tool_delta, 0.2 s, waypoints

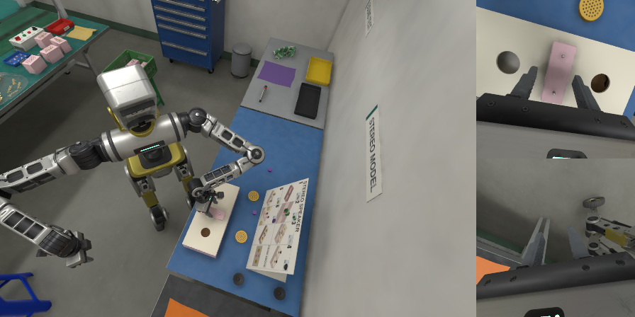R -512 979 146, 0 100 0, -45 0 90, 40. L -39 1040 364, 32 94 -10, -29 0 -96, 62. Base. Camera 1932, 7 84 53, 100 -8 0

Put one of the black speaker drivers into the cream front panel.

R500500500 L527469484504497489500 B500500500
